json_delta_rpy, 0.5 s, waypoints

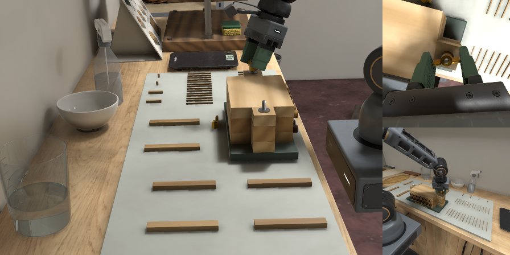R 356 -135 146, 36 16 -92, 40 -92 0, 41. Base. Camera 480 1206 557, 2 -92 -40, -100 -1 -3

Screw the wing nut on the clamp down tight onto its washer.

{"arm": {"position": {"x": -1.0, "y": 0.7, "z": -1.1}, "rotation": {"roll": -0.1, "pitch": 0.9, "yaw": -0.5}, "grip": 0.57}, "base": {"forward": 0.0, "left": 0.1, "turn_left": 0.0}}
